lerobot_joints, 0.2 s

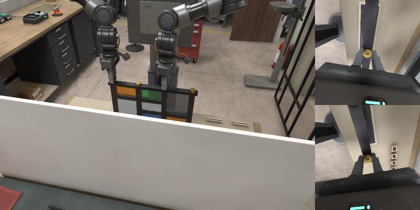R joints 122 21 -125 121 -57 15 -83, 454 -175 1146, 0 0 -100, 100 -4 0, 25. L joints 114 10 -112 109 -65 17 88, 468 75 1147, 0 0 -100, 98 -19 0, 25. Torso joints 885. Base. Camera 1343 161 1722, -78 -11 -62, -15 99 1
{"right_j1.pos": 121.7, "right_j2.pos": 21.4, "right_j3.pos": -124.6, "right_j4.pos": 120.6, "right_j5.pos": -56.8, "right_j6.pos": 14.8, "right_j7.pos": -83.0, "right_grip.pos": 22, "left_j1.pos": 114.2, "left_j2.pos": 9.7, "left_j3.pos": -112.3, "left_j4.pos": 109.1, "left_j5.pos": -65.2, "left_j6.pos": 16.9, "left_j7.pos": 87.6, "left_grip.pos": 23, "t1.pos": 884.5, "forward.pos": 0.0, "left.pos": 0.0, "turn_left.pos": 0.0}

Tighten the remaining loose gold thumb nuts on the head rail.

{"right_j1.pos": 120.8, "right_j2.pos": 22.3, "right_j3.pos": -122.9, "right_j4.pos": 120.8, "right_j5.pos": -58.6, "right_j6.pos": 14.6, "right_j7.pos": -48.7, "right_grip.pos": 0, "left_j1.pos": 116.1, "left_j2.pos": 8.7, "left_j3.pos": -115.8, "left_j4.pos": 109.5, "left_j5.pos": -61.4, "left_j6.pos": 17.6, "left_j7.pos": 54.0, "left_grip.pos": 0, "t1.pos": 886.0, "forward.pos": 0.0, "left.pos": 0.0, "turn_left.pos": 0.0}
